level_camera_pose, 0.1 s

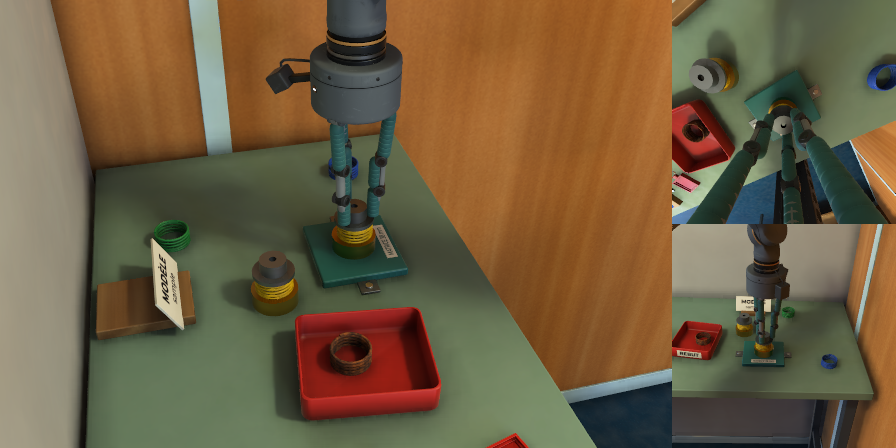R 22 504 721, 0 100 0, -45 0 89, 30. Camera 580, 0 59 80, 100 0 0
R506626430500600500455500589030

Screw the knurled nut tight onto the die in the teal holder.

R506626430500600500485500599016
